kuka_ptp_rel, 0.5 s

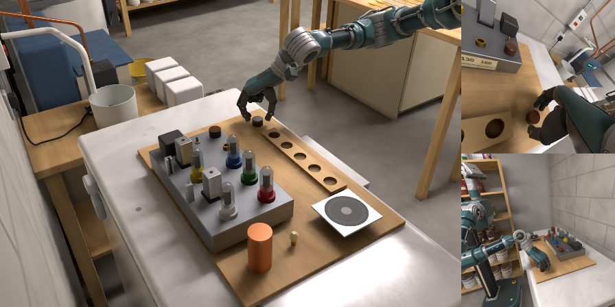R joints -2 60 -1 115 32 -76 53, 476 -401 40, 1 0 -100, 87 -49 1, 38, tips 15 21 124, 23 74 125, 6 74 125, -10 40 66, -21 39 59. Torso joints 712. Base. Camera 854 516 652, -25 -76 -60, -94 34 -4

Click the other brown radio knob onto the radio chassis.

PTP_REL {A1 -0.27, A2 -0.41, A3 -0.34, A4 -0.53, A5 -0.60, A6 0.75, A7 -0.04}
GRIP(21.9)
SET_thumb({thumb_x 0.5, thumb_y 7.8, thumb_z 0.1})
SET_index({index_x 0.0, index_y -9.5, index_z 0.0})
SET_middle({middle_x 0.0, middle_y -9.1, middle_z 0.0})
SET_little({little_x -0.9, little_y 0.0, little_z 0.6})
